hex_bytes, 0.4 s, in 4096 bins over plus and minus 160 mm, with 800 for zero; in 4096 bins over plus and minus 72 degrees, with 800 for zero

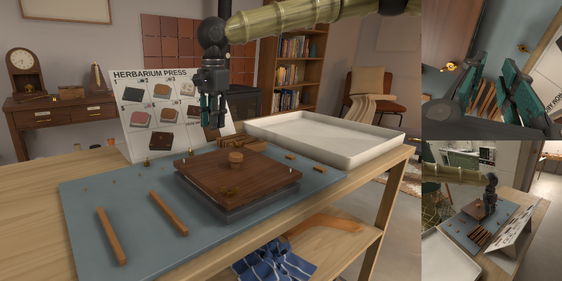R 8 186 680, 1 100 0, -66 1 75, 26. Base. Camera 1140, 0 34 94, 100 -1 0

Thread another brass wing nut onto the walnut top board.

916A738387FA7FE396C42800800800
